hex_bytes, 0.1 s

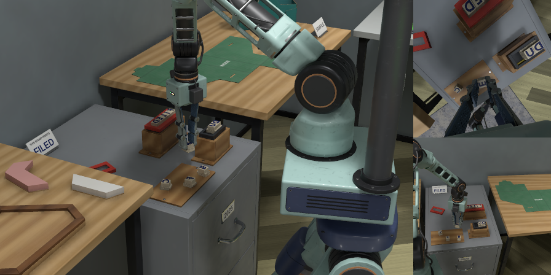R -51 876 1683, 1 100 0, 76 -1 65, 21. Base. Camera 1694, 0 46 89, 100 0 0

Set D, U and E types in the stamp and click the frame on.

8028907C97FC80456EE1D800800800
